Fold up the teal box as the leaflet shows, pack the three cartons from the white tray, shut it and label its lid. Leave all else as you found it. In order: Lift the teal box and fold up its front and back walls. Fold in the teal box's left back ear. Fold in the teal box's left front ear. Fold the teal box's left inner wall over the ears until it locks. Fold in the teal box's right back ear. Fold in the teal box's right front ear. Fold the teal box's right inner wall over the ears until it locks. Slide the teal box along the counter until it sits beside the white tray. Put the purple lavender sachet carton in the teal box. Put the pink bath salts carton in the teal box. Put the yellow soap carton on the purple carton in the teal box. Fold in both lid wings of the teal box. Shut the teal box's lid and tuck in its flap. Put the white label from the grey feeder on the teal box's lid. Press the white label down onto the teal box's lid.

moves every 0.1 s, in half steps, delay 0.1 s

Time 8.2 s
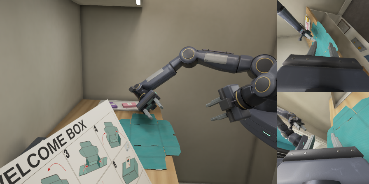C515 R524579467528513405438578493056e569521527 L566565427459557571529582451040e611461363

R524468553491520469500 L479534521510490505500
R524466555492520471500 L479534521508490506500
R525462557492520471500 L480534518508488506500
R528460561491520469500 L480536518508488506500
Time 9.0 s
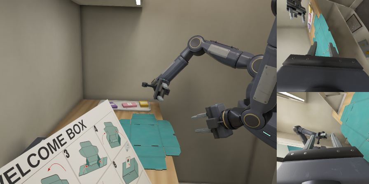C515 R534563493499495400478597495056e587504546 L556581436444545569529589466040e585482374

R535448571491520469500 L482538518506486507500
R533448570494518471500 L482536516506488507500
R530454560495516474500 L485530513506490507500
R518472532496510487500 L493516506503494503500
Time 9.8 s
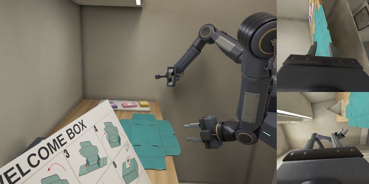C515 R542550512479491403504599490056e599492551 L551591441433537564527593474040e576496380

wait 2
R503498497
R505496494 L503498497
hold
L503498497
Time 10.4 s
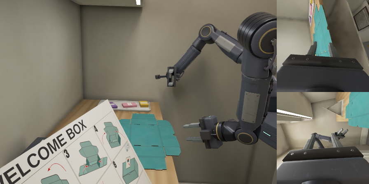C515 R543550511479491403504599490056e599492551 L551591440433537564527593474040e576496380

hold
hold
L497514503512500507500
L492530507523500516500
L490536507526498519500
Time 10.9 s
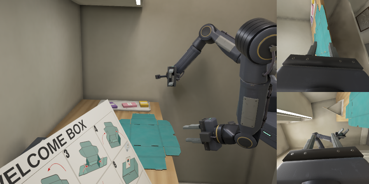C515 R543550511479491403504599490056e599492551 L550595441431528567522596482040e573506378

L492532509526498519500
L491530511523500516500
L486524515518500513500
L479518521511500509500
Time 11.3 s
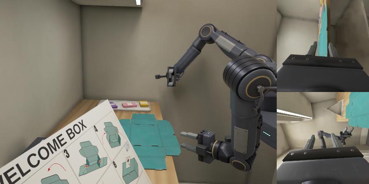C515 R543550511479491403504599490056e599492551 L547601444429508570510600499040e569526378

L474510524
L472506527501500502500
L474506526
L484502515
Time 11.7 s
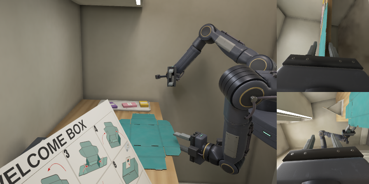C515 R543550511479491403504599490056e599492551 L541603450428505570507600501040e569529381

hold
L502498499
L504500499498498501460
hold
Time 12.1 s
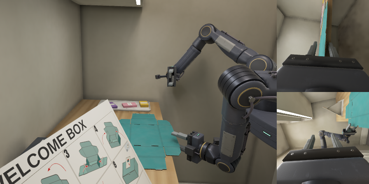C515 R543550511479491403504599490056e599492551 L540604451428505569507600500040e569529382

hold
hold
hold
hold
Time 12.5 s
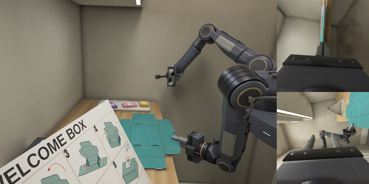C515 R543550511479491403504599490056e599492551 L540604451428505569507600500003e569529382

hold
hold
L511478495501502496500
L522456489502506491500
L536434481500510485500
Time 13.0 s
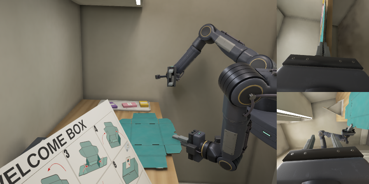C515 R543550511479491403504599490056e599492551 L542599450429508570511599500003e569523380

L547422476499512484500
L554416472501514481500
R501502498499500498500 L556418471501518481500
R503520495498500492500 L556422469499518484500
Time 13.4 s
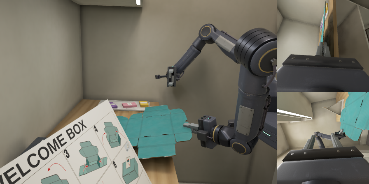C515 R543550511479491403504599490056e599492551 L553582444439517577525597498003e576500372

R504538493498498486500 L557422467497518484500
R506548492497498482500 L557424467497520484500
R505550490496498480500 L557424467497520484500
R505548490497498482500 L555428467497520484500
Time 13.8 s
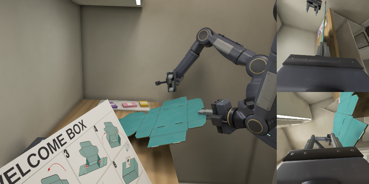C515 R543560510479491403517598487056e595499552 L565566437453526585536593491003e593476364

R505548490497498482500 L555428467496522485500
R506548492497500482500 L544442473497518488500
R506548492497500482500 L533456478498512492500
R506550492497498482500 L519476488498506494500
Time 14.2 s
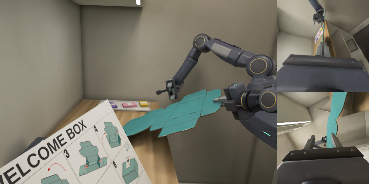C515 R544571508479491403530594484056e592507553 L575553432468532589543589483003e614461361

R504548491497498482500 L507492496
R504546491497498482500
R506544492497498484500 L499500498501502502500
R505528494497500490500 L502498499
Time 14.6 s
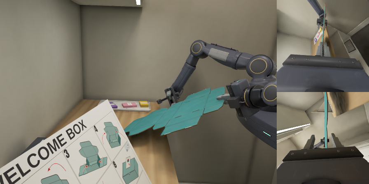C515 R545581507479491403542589483056e589516553 L576553431469533589544588482003e615460361

R503510497 L502498499
hold
hold
hold
hold
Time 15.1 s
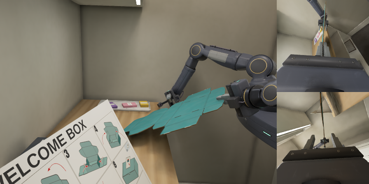C515 R545583506479490403544588482056e589517553 L576553431469533589543588482003e615460361

R500492465502500499500
R496486430
R489488420
R483494428
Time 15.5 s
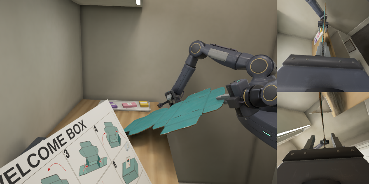C515 R543581495479491403544588482056e586514549 L576553431469533589543588482003e615460361

R477496430
R477498436
R487498462502502499500
R498498486
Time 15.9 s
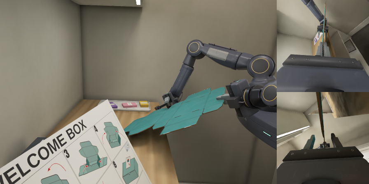C515 R539581482478492403544588483056e582514545 L575553431469533589543588482003e615460361

hold
R502498499500500500460
R502498499500500500460
R502498499500500500460
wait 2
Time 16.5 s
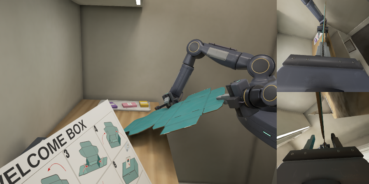C515 R539581482478492403544588483049e582513545 L576553431469533589543588482003e615460361

R502500499501500502460
R502500499501500502473
R502498499500500500500
hold
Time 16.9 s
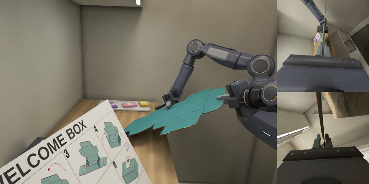C515 R539581482478492403543588483016e582513545 L575553431469533589543588482003e615460361

hold
hold
hold
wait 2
R482488503504496513500 L495502506495496491500
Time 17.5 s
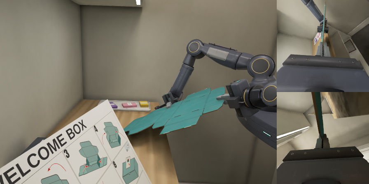C515 R539581482478492403544588483003e582513545 L575552431469533589543588482003e615460361

R464476506510492528500 L489504512493494483500
R459472508513492536500 L486506515492494479500
R465474508513492536500 L486508515491494478500
R467474508512492534500 L486510517491496478500
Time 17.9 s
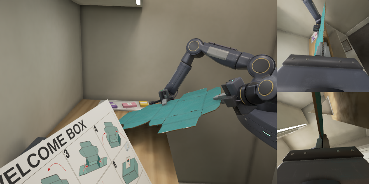C515 R532577484484495401526596491003e581512543 L573554434469541586554582481003e616458364

R469476507510492535500 L484512515491496478500
R470478505511492536500 L484514517491496476500
R474482503511492536500 L484514517493494475500
R476486503510492535500 L482514518493494475500
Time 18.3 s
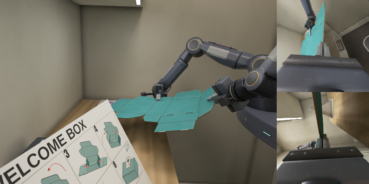C515 R524572486490500400500600500003e579511540 L568556438473550582568570479003e614458368

R476490503509492537500 L480516518493494475500
R478492502509492537500 L478518519493494477500
R479494500509492537500 L480520518495492476500
R481496499508492535500 L480520518495492476500
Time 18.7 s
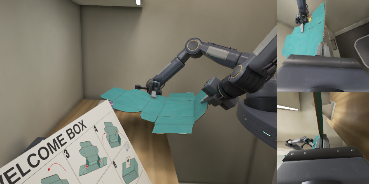C515 R519570487495505400474596507003e577512538 L564560442479559578580556480003e610459373

R483496499509492537500 L480520518496492478500
R485500500507492538500 L480522518498494478500
R487502500507492538500 L482522516498494480500
R489502499505492538500 L482522516498494480500
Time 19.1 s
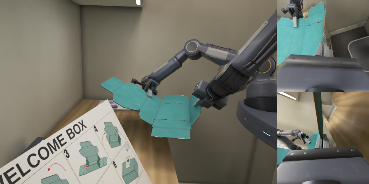C515 R514570487499511401450586510003e575515537 L559565445485565574590541483003e604462380

R491504498505492538500 L482522516498494480500
R494506500504494536500 L482522516499494482500
R494508500504494536500 L481524514499494482500
R496510499502494537500 L481524514499492482500
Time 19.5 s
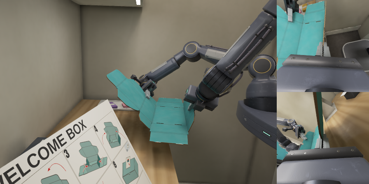C515 R512572488501515401428568510003e575517536 L554571449491569572595527487003e598465387

R498514499503492539500 L483526513501492481500
R500514500503494539500 L483526513501494481500
R502516499502494537500 L484526511501494483500
R502520499500494537500 L484528511502494485500
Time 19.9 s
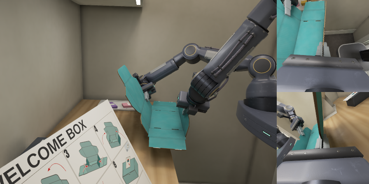C515 R511575488501518402411545507003e574520536 L550577452497571571599513491003e592471393

R502522499500494537500 L486530510502494487500
R502526501500494537500 L486532510503494489500
R502530501499494538500 L486536510503494489500
R504542501497494532500 L488544510504494491500
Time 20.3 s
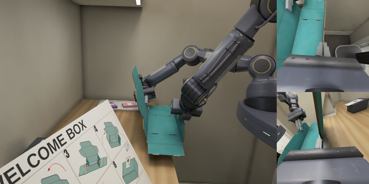C515 R511581489500521402402519504003e574524537 L546584455500571571600504496003e586478397

R504550501498496528500 L493548506503494495500
R504536501497498518500 L497534503503496497500
R504512499 L500512500
R504500499
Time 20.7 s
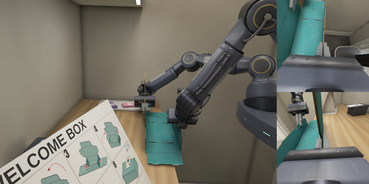C515 R511590489499520402400503501003e574531537 L545593456501571571600500499003e582484398

hold
hold
L501498498500500500537
hold
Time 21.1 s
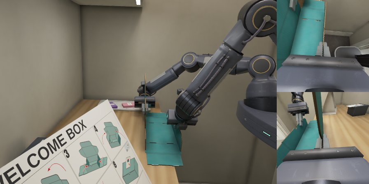C515 R511590489499520402400503501003e574531537 L545592456501571571600500499003e582484398

hold
R504498499499498502500
hold
hold
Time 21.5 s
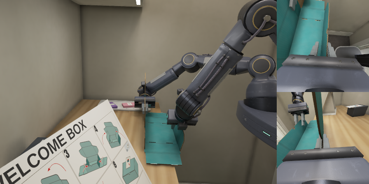C515 R511590490499519402400503501003e574532537 L545593456501571571600500499040e582484398

hold
hold
L488496501501498502500
L462496505500494506500e496510514
L445502504501490510500e491518511
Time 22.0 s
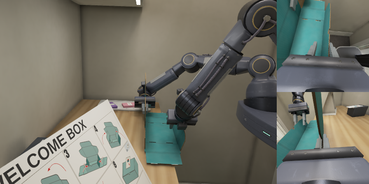C515 R511590490499519402400503501003e574531537 L543592456499571571600501500040e582485399

L440510501500486515500
L445520497500486515500
L455528496501490510500
L472526498499494504500
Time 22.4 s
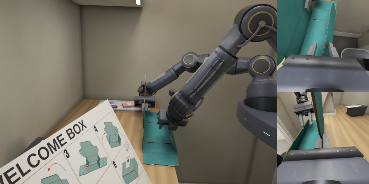C515 R511590490498520402400502502003e574531537 L531595457488570571599510508040e579490399

L487516498
hold
hold
hold
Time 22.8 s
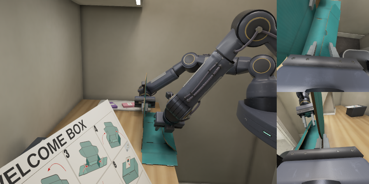C515 R511590490498520402400501503003e574531537 L529596457487569571599509509041e578491399

hold
L493514498
hold
hold
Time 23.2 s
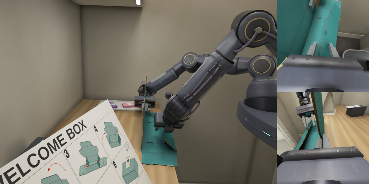C515 R511590490498520402400501503003e574532537 L529596457488569571599509509041e578491399

L499504490
L509476466497500503500
L516450439494502500500
L509438422493504498500
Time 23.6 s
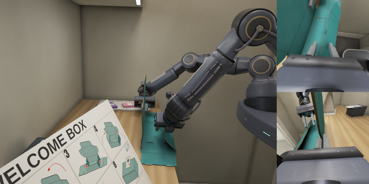C515 R511590490498519402400502502003e574531537 L530593452488570570599509509040e581485396

L494448416494506495460
L472470412493508492500
L454490415493510492500
L439510420493508492500
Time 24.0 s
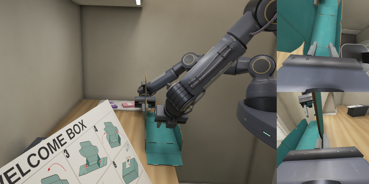C515 R511590489500519402400503501003e574532536 L526584435494574567600505503040e582484392

L433524434494506493500
L428532459499504496500
L433534484
L451534510506500500500
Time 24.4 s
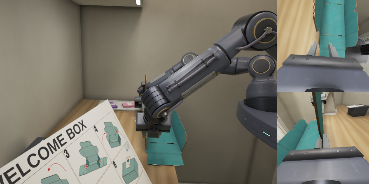C515 R511590489500519402400503501003e574532537 L511589423501576565600500499024e573501389

L469530530511498501500
L491526540513498502500
L508520535510494507500e499506511
L526510517504486515500e512456505
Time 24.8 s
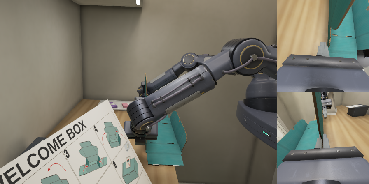C515 R511590489500519402400503501003e574532537 L505596429500571571600500499000e571509390

L540500501495480520500e525422493
L546496499488478524500
R501500498 L543496506482480524500
L538492516477482521500
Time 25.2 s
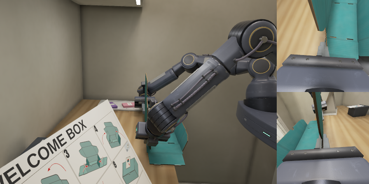C515 R512590489501519402400503500003e574532536 L513597431478572566598517513000e577492389

L534490525475486520500
L528490531472488519500
L521490536470490517500
L514490542469492515500
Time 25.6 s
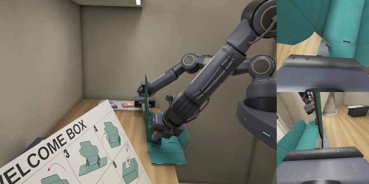C515 R511590490501518402400503500003e574533536 L520595436461579547592534518000e583482392

L507490546469492515500e505494532
L496492549469494515500e500506542
L481498543473496514500e494516552
L473504537480498510500e491522548
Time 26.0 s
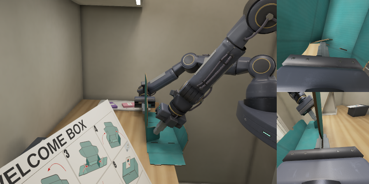C515 R511590490500519402400503500003e574532536 L520594446450583525587548513000e584482401

L476498526488500510500e496516535
L508478519493504506500
L539454512495510504500
L553438497496518499500
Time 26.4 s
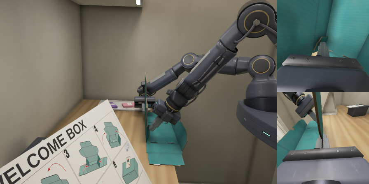C515 R511590490500519402400503501003e574532536 L518591451446582518584553507000e586480405

L563440480497522497500
L572458460498522499500
L582476447498522499500
L585492442499522496500
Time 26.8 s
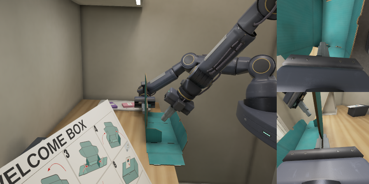C515 R511590489500519402400503500003e574532536 L533580446450583524584553492000e595468395

L587504441499522496500
L588520445499524498500
L583532455498524499500
L564542469498522499500
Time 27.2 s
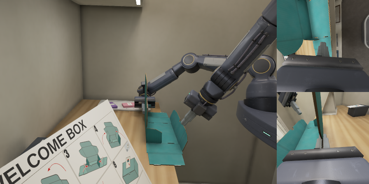C515 R511590489500519402400503500003e574532536 L551582434456584531582552477000e597468375

L543548483500520500500
L515552496500516500500
L495552504500514500500
L483548507498512501500
